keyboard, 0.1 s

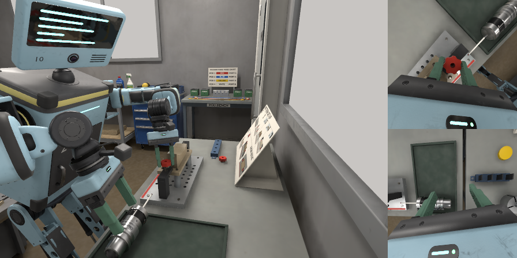R -158 316 380, 39 92 -2, -3 -1 -100, 78. L -112 369 713, 10 94 -33, -96 -1 -30, 38. Base. Camera 508, -1 32 95, 100 2 0

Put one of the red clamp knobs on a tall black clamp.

L> f2 x10
